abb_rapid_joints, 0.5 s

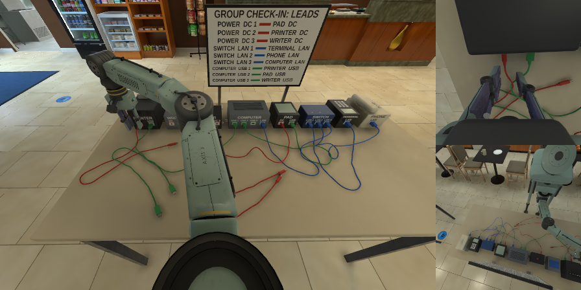R joints -4 102 -87 58 98 -98 65, 769 360 874, 1 0 -100, -3 -100 0, 31. Torso joints 565. Base. Head 0 46. Camera 236 0 1296, 70 0 -72, 0 -100 0
MoveAbsJ [-3.9,101.8,-86.8,58.3,97.8,-98.4,65.0], vmax, fine, tool0;
g_MoveTo 30.5;
Set_torso [565.1];
Set_base [0.0,0.0,0.0];
Set_head [-0.1,45.9];

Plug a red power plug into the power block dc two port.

MoveAbsJ [15.7,103.6,-85.1,84.3,102.9,-96.0,114.6], vmax, fine, tool0;
Set_torso [564.3];
Set_base [0.0,-0.3,0.0];
Set_head [0.0,45.9];
